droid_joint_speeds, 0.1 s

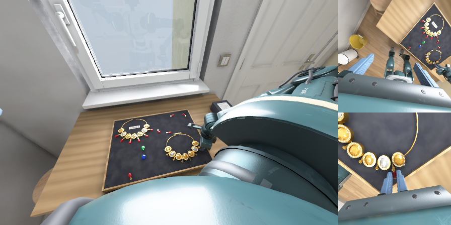R joints 58 94 -107 127 -124 52 9, 221 -391 839, 0 0 -100, 59 -81 1, 12. L joints 136 37 -104 100 -52 98 -119, 389 150 1276, 0 0 -100, 0 -100 0, 110. Torso joints 472. Base. Head -39 44. Camera 93 -52 1403, 56 -46 -69, -63 -77 0

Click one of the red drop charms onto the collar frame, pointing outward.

[-0.02, -0.05, -0.01, -0.03, -0.03, -0.02, 0.04, 1.00, 0.00, 0.00, 0.00, 0.00, 0.00, 0.00, 0.00, 0.00, 0.000, 0.000, 0.000, 0.00, 0.00, 0.00]
